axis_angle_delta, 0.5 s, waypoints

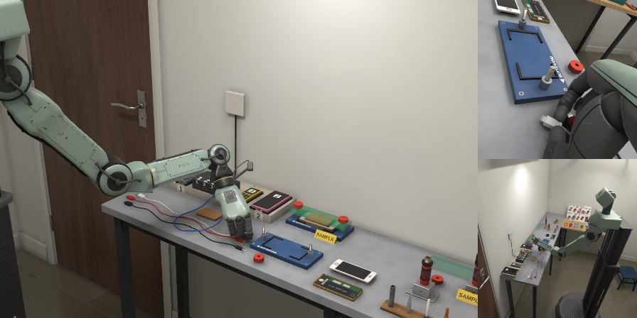R 506 -463 804, 13 -17 -98, -81 -59 0, 0, tips 22 41 128, 26 67 131, 8 54 76, -13 52 68. Base. Camera -976 -1083 1728, 85 37 -38, 40 -92 0

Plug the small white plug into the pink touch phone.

position: 0.3 -1.5 5.8; rotation: -0.30 -0.35 0.89 19.0; gripper: 0.0; thumb: 0.2 0.3 -0.1; index: 0.0 -0.3 -0.2; middle: 0.0 0.0 0.0; ring: 0.0 -0.1 0.0
base: 0.0 0.0 0.0
